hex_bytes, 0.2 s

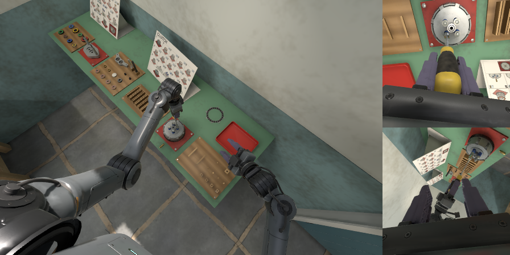R 153 703 208, -38 54 75, -44 61 -66, 52. L -84 794 419, -1 100 -1, -47 0 88, 31. Base. Head 31 67. Camera 1836, 0 92 39, 100 0 0

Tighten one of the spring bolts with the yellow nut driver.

8008008008008008007378058057FE80B7F628EFFF800800800800800
